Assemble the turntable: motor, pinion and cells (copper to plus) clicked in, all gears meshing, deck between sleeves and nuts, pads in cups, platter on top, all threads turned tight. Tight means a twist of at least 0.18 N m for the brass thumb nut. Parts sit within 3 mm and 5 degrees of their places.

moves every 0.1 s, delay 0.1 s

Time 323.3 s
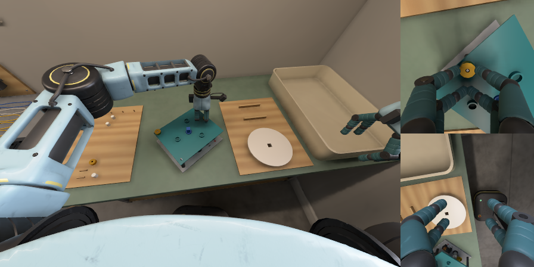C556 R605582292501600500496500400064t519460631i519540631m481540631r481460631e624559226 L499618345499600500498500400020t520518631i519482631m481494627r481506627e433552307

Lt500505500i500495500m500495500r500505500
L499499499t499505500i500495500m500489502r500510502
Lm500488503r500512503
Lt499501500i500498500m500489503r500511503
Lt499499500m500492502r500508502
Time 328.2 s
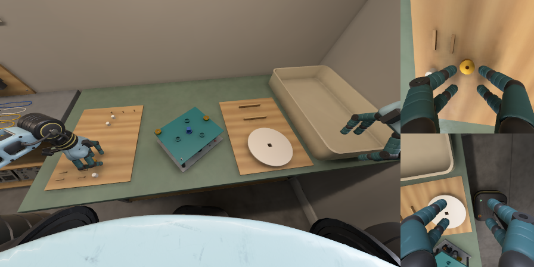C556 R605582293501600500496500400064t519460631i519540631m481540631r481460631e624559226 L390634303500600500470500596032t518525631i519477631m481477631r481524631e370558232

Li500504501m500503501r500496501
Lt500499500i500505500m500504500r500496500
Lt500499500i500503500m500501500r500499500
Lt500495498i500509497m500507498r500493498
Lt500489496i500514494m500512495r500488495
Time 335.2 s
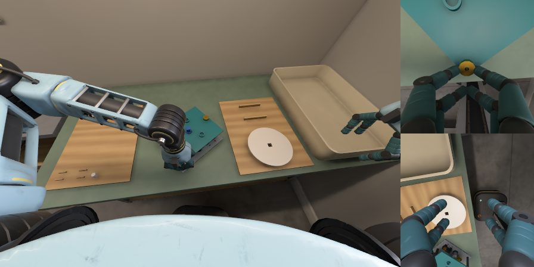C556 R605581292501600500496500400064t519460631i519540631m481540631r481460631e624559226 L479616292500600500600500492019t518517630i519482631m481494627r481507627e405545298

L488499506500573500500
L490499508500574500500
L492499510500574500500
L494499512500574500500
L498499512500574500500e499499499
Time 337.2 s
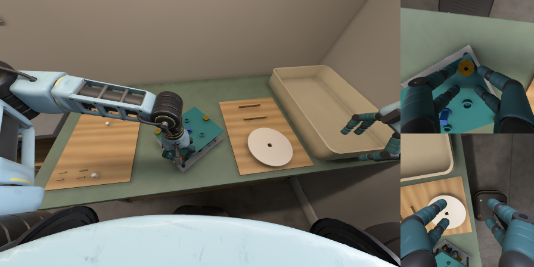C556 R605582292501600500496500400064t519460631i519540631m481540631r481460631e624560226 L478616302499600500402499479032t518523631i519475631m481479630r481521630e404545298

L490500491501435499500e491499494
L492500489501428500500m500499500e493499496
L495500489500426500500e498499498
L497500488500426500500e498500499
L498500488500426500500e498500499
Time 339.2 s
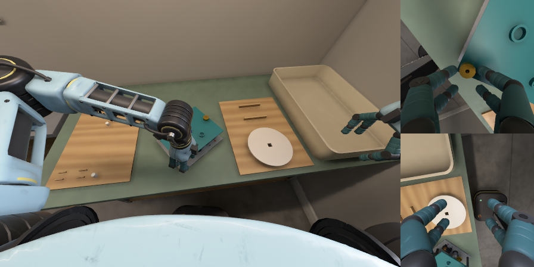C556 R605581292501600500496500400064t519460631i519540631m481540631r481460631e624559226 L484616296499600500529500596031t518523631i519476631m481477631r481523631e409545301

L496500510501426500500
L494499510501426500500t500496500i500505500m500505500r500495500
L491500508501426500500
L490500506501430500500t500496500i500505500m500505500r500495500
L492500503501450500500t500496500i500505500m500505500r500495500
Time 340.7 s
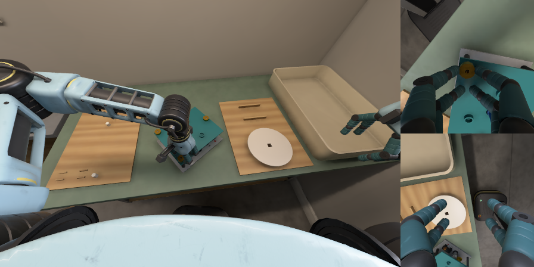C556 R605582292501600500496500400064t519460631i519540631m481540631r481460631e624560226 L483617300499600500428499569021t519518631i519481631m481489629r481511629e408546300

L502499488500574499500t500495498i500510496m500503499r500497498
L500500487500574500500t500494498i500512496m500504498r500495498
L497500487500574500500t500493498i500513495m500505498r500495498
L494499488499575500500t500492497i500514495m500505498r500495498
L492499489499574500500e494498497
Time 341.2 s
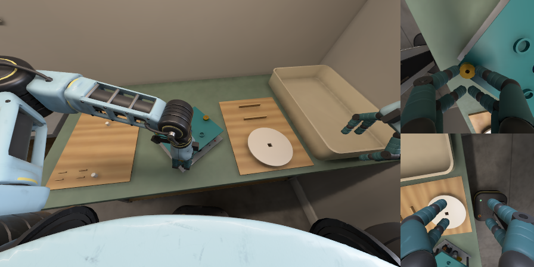C556 R605581292501600500496500400064t519460631i519540631m481540631r481460631e624559226 L484617296500600501530500595020t519518630i519482631m481492627r481508627e409545301

L490499491500574500500e494497496
L489499493500574500500e491495495
L488499496500574500500
L487499498500574500500
L487499501500574500500
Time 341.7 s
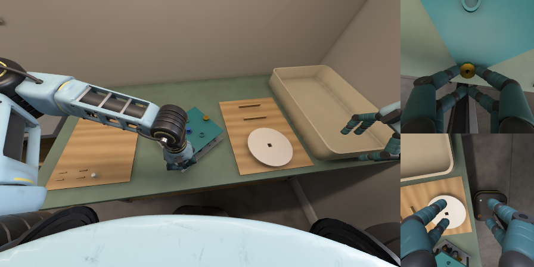C556 R605581292501600500496500400064t519460631i519540631m481540631r481460631e624560226 L480617293500600500599500516020t519518630i519482631m481493627r481507627e406545299

L488499503500574500500e491499494
L489499505500574500500e491497494
L491499507500574500500
L493499509500574500500
L495499510500574500500
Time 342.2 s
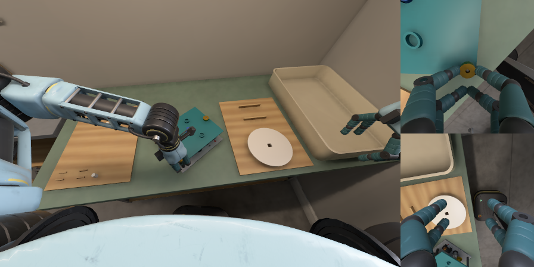C556 R605582292501600500496500400064t519460631i519540631m481540631r481460631e624560226 L476617294500600500559500419020t519518630i519482631m481493627r481507627e401545296

L498499510500575500500e500499500
L500499510500575500500e501496501
L503499510500575500500
L505499509500574500500
L507499507500574500500i501514495
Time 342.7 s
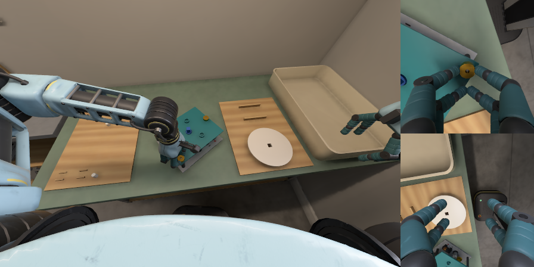C556 R605582292501600500496500400064t519460631i519540631m481540631r481460631e624560226 L475617299499600500453499412020t519518630i519482631m481493627r481507627e401545296

L508499505500570499500t500494498i501510496m500502499r500498499
L506499503500550499500t500498500i500504499m500501500r500499500
Lt500501500i500499500m500499500r500501500
L500499500500509500500t500503500i500497500m500497500r500503500
Lt500504500i500496500m500496500r500504500e503496501
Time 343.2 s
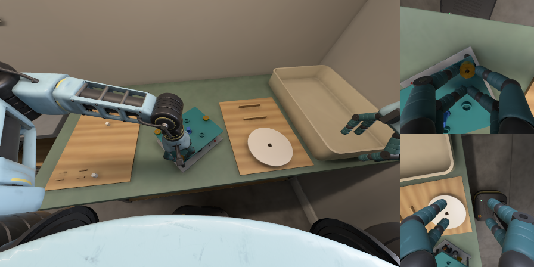C556 R605582292501600500496500400064t519460631i519540631m481540631r481460631e624560226 L478617302500600500402500478022t519519630i519481631m481493627r481507627e404546298

hold
Lt500501500m500493501r500507501
Lm500491503r500509503
L498499499500496500500t500501501m500490503r500510503
L495500497501475500500m500492503r500508503
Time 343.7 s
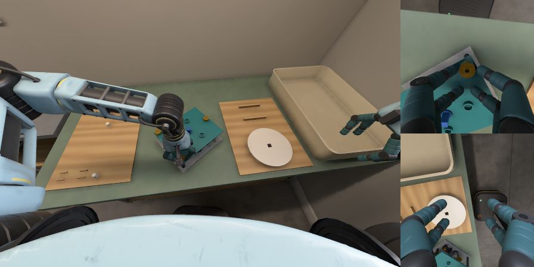C556 R605582292501600500496500400064t519460631i519540631m481540631r481460631e624560226 L479617302499600500402499480029t519522630i519477631m481485628r481515628e404545298

L492500495501452500500
L490500493501435500500m500497501r500503501
L490500491500428500500e490499494
L492500490500426499500
L495500488500426500500m500499500r500501500
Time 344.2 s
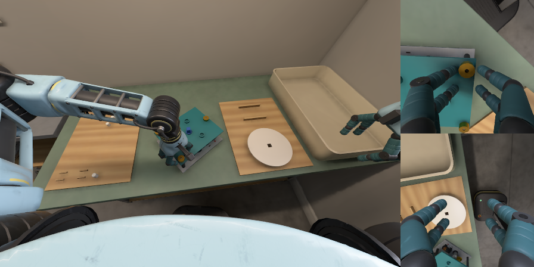C556 R605582292501600500496500400064t519460631i519540631m481540631r481460631e624560226 L476617300499600500435500424031t519523631i519477631m481478631r481522631e402545297

L498499488500426500500
L500499487500426500500
L503500488501426500500e504499503
L505500489501426500500e506497504
L507500491500426500500
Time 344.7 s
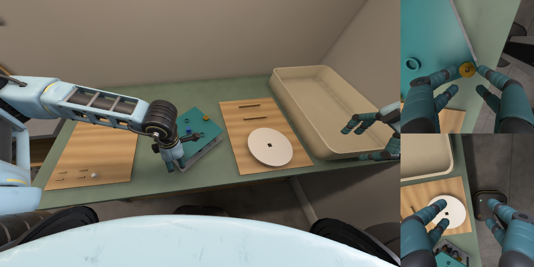C556 R605582292501600500496500400064t519460631i519540631m481540631r481460631e624560226 L475617295500600500539500408031t519523631i519477631m481477631r481523631e401545296

L508500492500425500500
L510499495500426500500
L510500497501426500500
L511500500501426500500e511498507
L510500502501426500500
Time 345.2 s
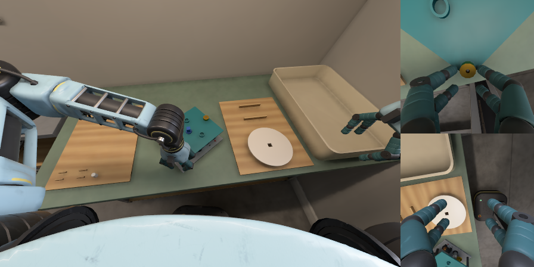C556 R605581292501600500496500400064t519460631i519540631m481540631r481460631e624559226 L479617293499600500600501494031t519523631i519477631m481477631r481523631e405545299

L510499504500426499500
L508499506501426499500
L506500508501426500500
L504500510500425500500e505499502
L501500511500425500500e502499501
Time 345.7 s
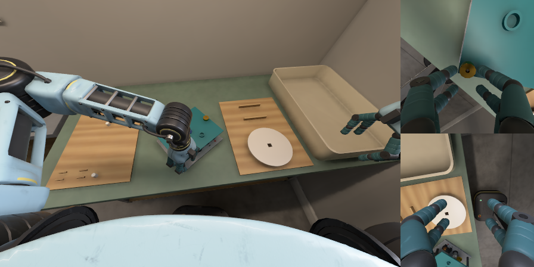C556 R605582292501600500496500400064t519460631i519540631m481540631r481460631e624560226 L483617295500600500550500587031t519523631i519477631m481477631r481523631e409546301

L499499511501426500500
L496500510501426500500
L494500509501426500500t499495500i500505500m500505500r500496500
L491500508501426499500
L490499506500430499500t500494500i500505500m500505500r500496500e492500495
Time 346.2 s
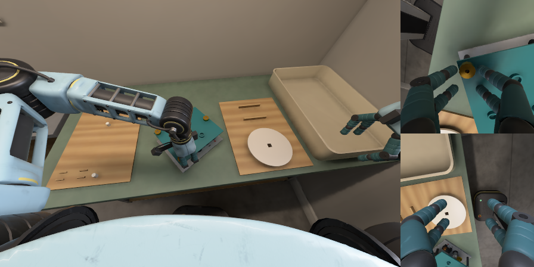C556 R605582292501600500496500400064t519460631i519540631m481540631r481460631e624560226 L483617300499600500444499583029t519522631i519477631m481477631r481523631e409547301

L492499504500451500500t500499500i500501500m500505500r500496500e495499497
L496499501500474500500t500499499i500502499m500501500r500499500e499499499
L498500500t500496498i500508497m500505498r500495498e501500500
Lt500492497i500513495m500510496r500490496e501500500
Lt500490497i500515495m500513495r500487496
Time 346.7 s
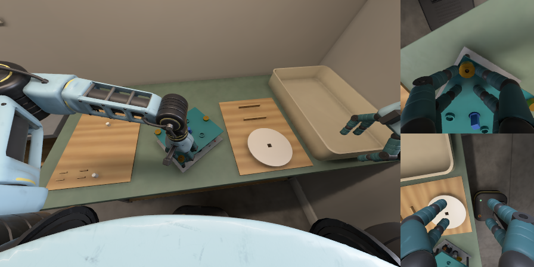C556 R605582292501600500496500400064t519460631i519540631m481540631r481460631e624560226 L481617302500600500405500531021t518518631i519481631m481484631r481518631e406547299

L500499499500505500500
L503499497500525500500t500490497i500515495
L506499495500548500500
L507500492500565500500r500498499
L506500490500572500500e507497503
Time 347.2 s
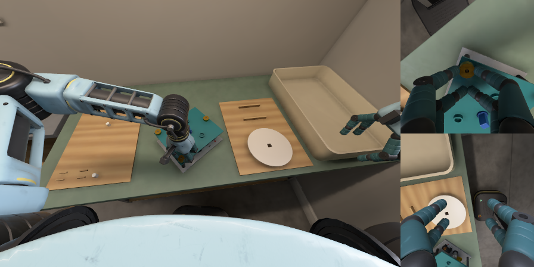C556 R605582292501600500496500400064t519460631i519540631m481540631r481460631e624560226 L482618301500600500415500553019t519517631i519482631m481494627r481507627e407547300

L504500488500574500500
L502499487499574500500
L499499487499574500500
L497500487499574500500
L494500488500574500500e497498498
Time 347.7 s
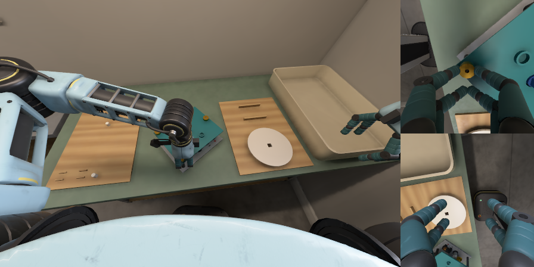C556 R605582292501600500496500400064t519460631i519540631m481540631r481460631e624560226 L484617297499600500508500600019t519517631i519482631m481494627r481507627e409546301

L492500489500574500500e494496497
L490499491500574500500
L488500493499574500500
L487500496499574500500
L486500498500574500500e487499493
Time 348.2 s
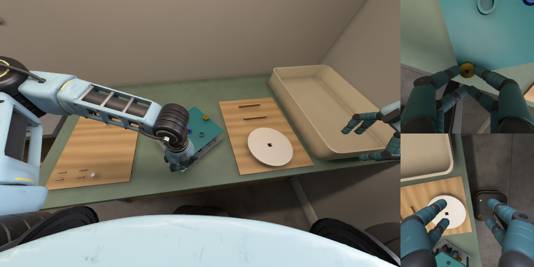C556 R605581292501600500496500400064t519460631i519540631m481540631r481460631e624559226 L481617293500600500593500537019t519517631i519482631m481494627r481507627e407545300

L487500501500574500500e490497494
L487500503500574500500
L489500506500574500500
L490500508500574500500
L493500510500574500500
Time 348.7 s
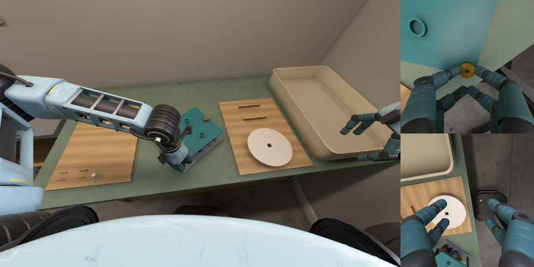C556 R605582292501600500496500400064t519460631i519540631m481540631r481460631e624560226 L476618294500600500575500434019t519517631i519482631m481494627r481507627e402546297

L495499511500574500500e499498498
L498500511500574500500e502498500
L500500511500574500500e503497501
L503500510500574500500e506499503
L505499509500574500500e507499504
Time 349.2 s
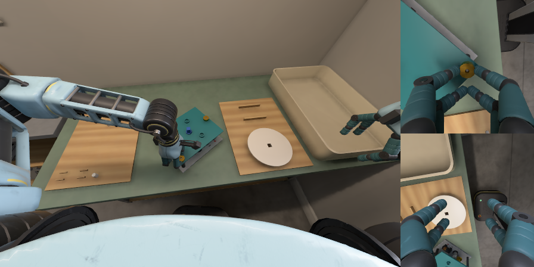C556 R605582292501600500496500400064t519460631i519540631m481540631r481460631e624560226 L475617298500600500474500403019t519517631i519482631m481494627r481507627e401545296

L507499507500574500500e508500505
L508500505500570500500t500493497i500511496m500502499e510500506
L506500503500550500500t500498499i500504499m500501500r500499500
Lt500501500i500499500m500499500r500501500
L500499500500509500500t500503500i500497500m500497500r500503500
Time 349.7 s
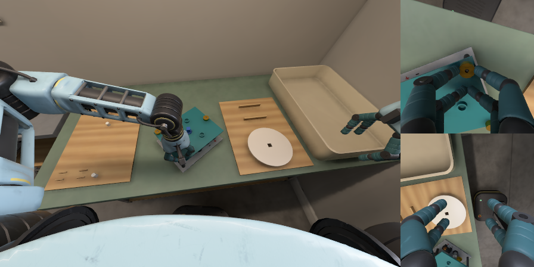C556 R605582292501600500496500400064t519460631i519540631m481540631r481460631e624560226 L478617302499600500404499472020t519517631i519482631m481494627r481507627e404545298

Lt500505500i500495500m500495500r500505500
Lt500506500i500494500m500489502r500511502
Lt500503500i500497500m500488503r500511503
Lm500489503r500510503
L499500498501496500500i500501500
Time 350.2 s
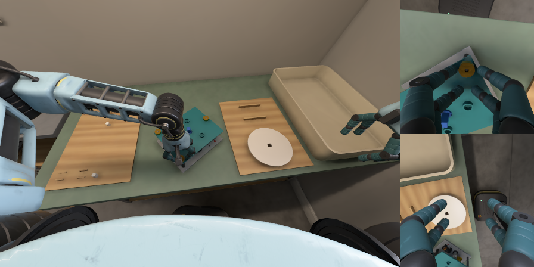C556 R605582292501600500496500400064t519460631i519540631m481540631r481460631e624560226 L478617302499600500402499480032t519524631i519476631m481484629r481517629e404545298

L496500497501475500500m500496501r500504501
L492500495501452500500
L490500493500435499500m500498501
L490500491500428499500e491500494
L492500490500426500500e494498496
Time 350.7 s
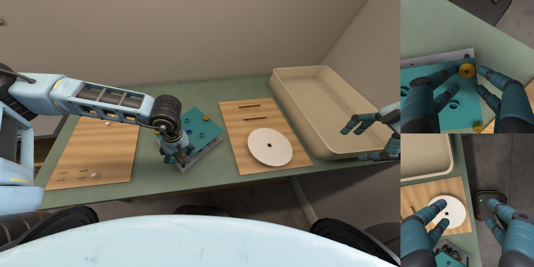C556 R605582292501600500496500400064t519460631i519540631m481540631r481460631e624560226 L477617301499600500421500439031t519524631i519476631m481477631r481523631e402545297

L495500489500426500500
L498499488500426500500
L500500487501426500500
L502500488501426500500e503500502
L505500489500426500500e506499504
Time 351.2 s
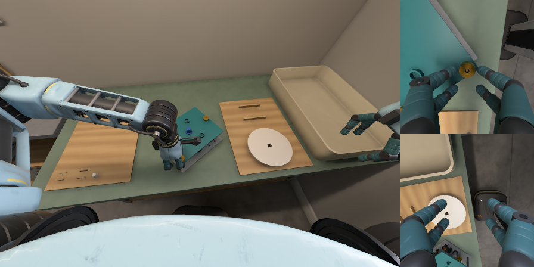C556 R605582292501600500496500400064t519460631i519540631m481540631r481460631e624560226 L475617296500600500519500402031t519524631i519476631m481476631r481523631e400546296

L507499491500426500500e508499505
L509499492500426500500e509499506
L510500494501426500500
L510500497501426500500
L510500500501426500500
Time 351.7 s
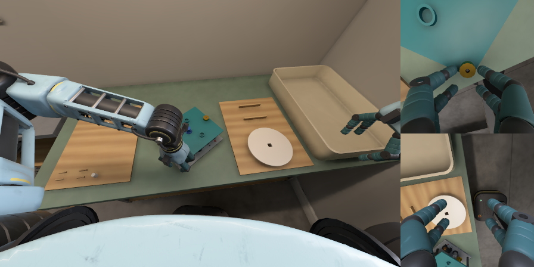C556 R605581292501600500496500400064t519460631i519540631m481540631r481460631e624560226 L478617293499600500596501472031t519524631i519476631m481476631r481523631e404545298

L510500502500426499500
L510500504500425499500e510501505
L508500506500425499500e510500504
L506500508501426500500e508499504
L504500510501426500500e503499502
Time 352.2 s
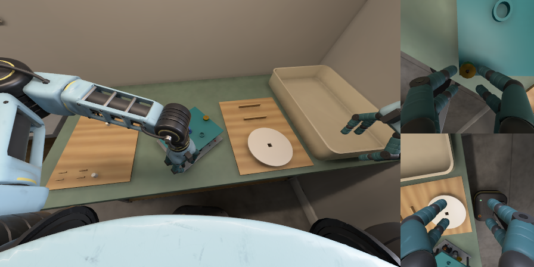C556 R605582292501600500496500400064t519460631i519540631m481540631r481460631e624560226 L483617294500600500567500574031t519524631i519476631m481476631r481523631e408546300

L501499511501426500500
L499499511500426500500
L496499510500426500500
L494500509500426500500t500496500i500505500m500506500r500495500
L491500508501426500500
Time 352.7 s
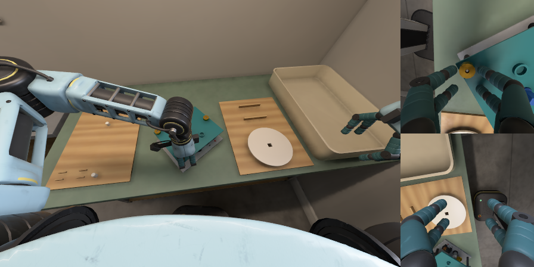C556 R605581292501600500496500400064t519460631i519540631m481540631r481460631e624559226 L484617299499600500464500593031t519524631i519476631m481476631r481523631e409546301

L491500506501430500500t500496500i500505500m500506500r500495500e491498496
L493500504501451500500t500496500i500505500m500505500r500496500
L496499502500474500500t500496500i500499500m500503500r500497500
L498499500t500498499i500505498m500505498r500496498
Lt500495498i500511496m500509496r500491497
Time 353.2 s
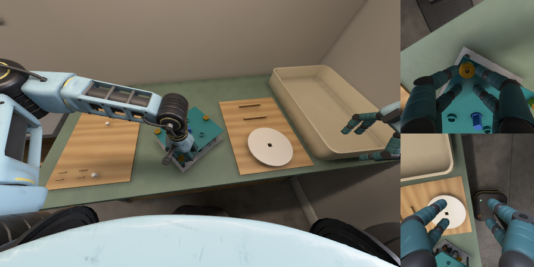C556 R605581292501600500496500400064t519460631i519540631m481540631r481460631e624559226 L481617302499600500406499533022t519518631i519480632m481484631r481517631e407546300

Lt500492497i500517494m500513494r500487495
L499500498500504500500r500490496
L502500497500525500500t500491497i500516494m500507497r500493497
L505500495500548500500
L507499492500566500500
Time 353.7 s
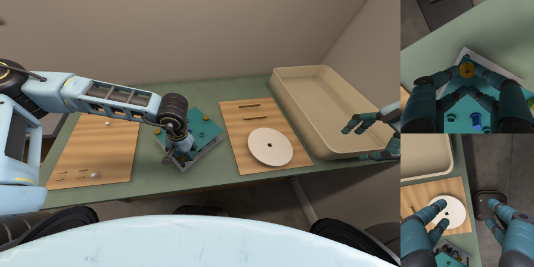C556 R605581292501600500496500400064t519460631i519540631m481540631r481460631e624559226 L481617301499600500408499539019t519518630i519482631m481494627r481507627e407546300

L506499490500572500500m500504499e508500504
L504499488500574500500e507499503
L502499487500574500500e505497502
L499500487499574500500e502498501
L496500487499574500500e499498499
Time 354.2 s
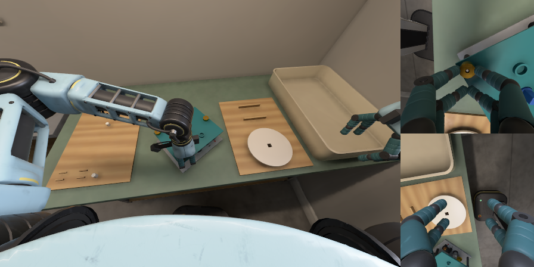C556 R605582292501600500496500400064t519460631i519540631m481540631r481460631e624560226 L484618298499600500486499599019t519518630i519482631m481494627r481507627e409546301

L494500488499574500500e496499498
L492499489500574500500e494499497
L490499492500574500500e491499496
L488499494500574500500e491499495
L487499496499574500500e490499494
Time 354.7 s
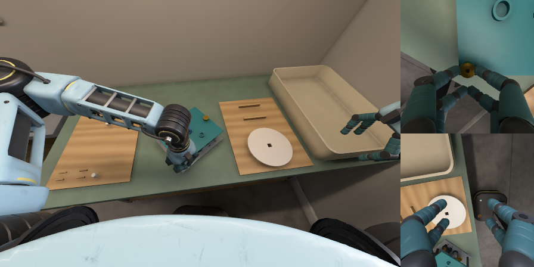C556 R605582292501600500496500400064t519460631i519540631m481540631r481460631e624560226 L482617293500600500582500557019t519518630i519483631m481494627r481507627e408546300

L487499499499574500500e487497493
L487500501500574500500
L488499503500574500500
L489499506500575500500
L491499508500574500500
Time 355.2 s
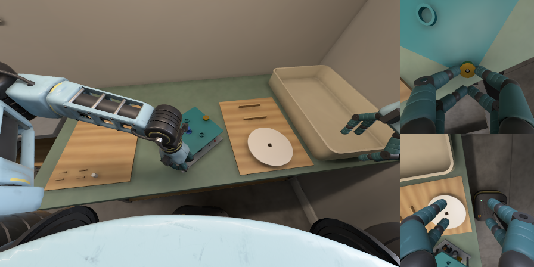C556 R605581292501600500496500400064t519460631i519540631m481540631r481460631e624560226 L477617293500600500588500452019t519518630i519483631m481494627r481507627e403545297

L493499509500574500500e494499496
L495499510500574500500e498497498
L498499511500575500500e501497500
L501499511500575500500e501497501
L503499510500574500500e505499503
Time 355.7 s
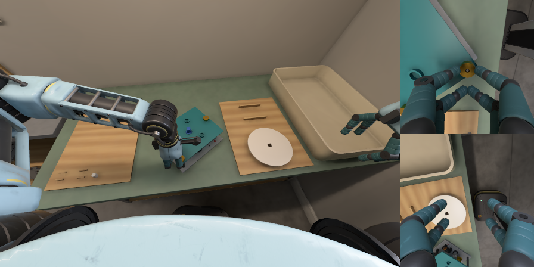C556 R605582292501600500496500400064t519460631i519540631m481540631r481460631e624560226 L475618297500600500496500400019t519518630i519483631m481494627r481507627e400545296

L505499508500574500500e507499504
L507499507500574500500e508500505
L508499505500571500500t500493498i500511497m500503499r500497499e508499505
L506499502500550500500t500498500i500504499m500501500r500499500
L503499500500526499500t500501500i500499500m500499500r500501500
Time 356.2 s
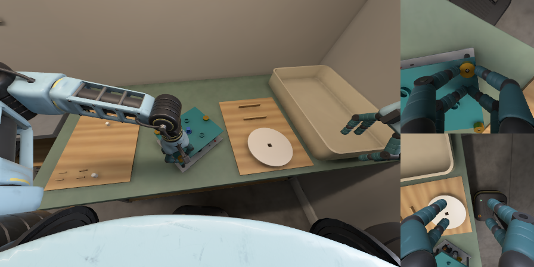C556 R605582292501600500496500400064t519460631i519540631m481540631r481460631e624560226 L477617301499600500409499458019t519518630i519482631m481494627r481507627e403544297

Lt500504500i500497500m500497500r500503500
Lt500505500i500496500m500495500r500505500
L499500499500500500500t500506500i500495499m500488502r500511502
Lt500502501i500497500m500487503r500511503
Li500499500m500489503r500510503
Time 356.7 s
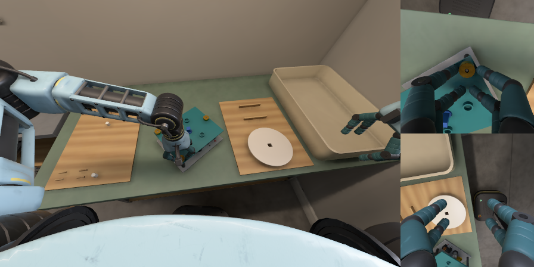C556 R605581292501600500496500400064t519460631i519540631m481540631r481460631e624560226 L479617302500600500402500480029t519523631i519478631m481489628r481513628e404544298

L498499499500496500500t500499500
L495499498500476500500m500496501r500504501
L492500496500452500500
L490500493500435500500
L490500491500428500500e492499495
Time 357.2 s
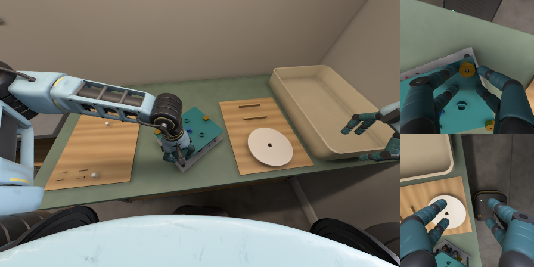C556 R605581292501600500496500400064t519460631i519540631m481540631r481460631e624560226 L477617301500600500410500457030t519523631i519476631m481478631r481523631e403544297

L492500489501426500500
L495500488501426500500
L498500488501426500500
L500499488500426500500e500499500
L503499488500426500500
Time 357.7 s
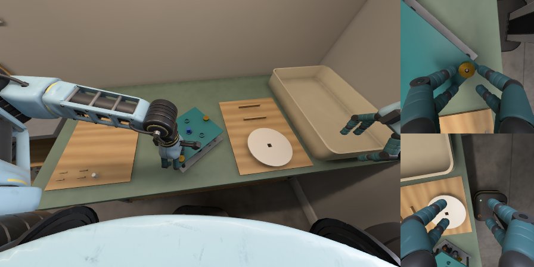C556 R605582292501600500496500400064t519460631i519540631m481540631r481460631e624560226 L475618297500600500496500400030t519523631i519477631m481477631r481523631e400545296

L505500489500426500500
L507500490500426500500
L508500492501426500500
L510500495501426500500e510499507
L510500497501425500500e512499507
